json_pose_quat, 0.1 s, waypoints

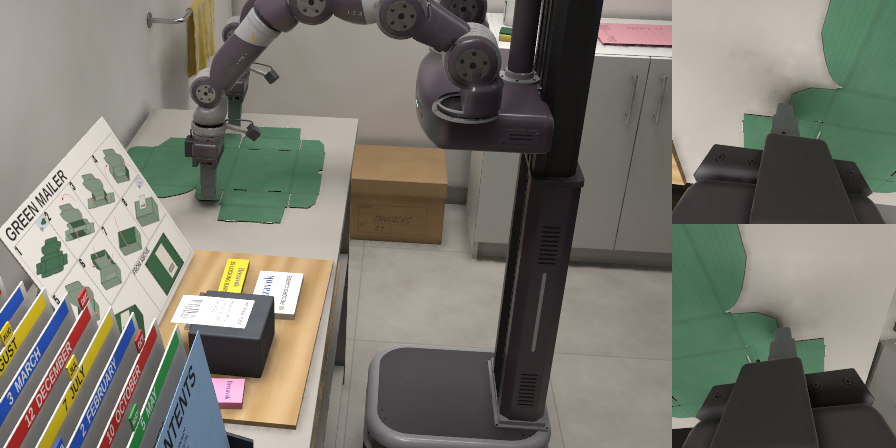R 578 -168 35, 6 0 -100, 3 -100 1, 0. L 569 197 35, 5 1 -100, 2 -100 -1, 0. Base. Camera 205 1858 881, 5 -88 -48, -100 -7 2
{"right": {"position": [0.578, -0.168, 0.035], "rotation": [0.002, 0.999, 0.014, 0.030], "gripper": 0.000}, "left": {"position": [0.569, 0.197, 0.035], "rotation": [0.003, -1.000, -0.009, -0.025], "gripper": 0.000}, "base": [0.000, 0.000, 0.000]}

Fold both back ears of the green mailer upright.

{"right": {"position": [0.579, -0.176, 0.020], "rotation": [-0.001, 0.999, 0.015, 0.029]}, "left": {"position": [0.571, 0.205, 0.019], "rotation": [-0.001, -1.000, -0.015, -0.022]}, "base": [0.000, -0.001, 0.001]}
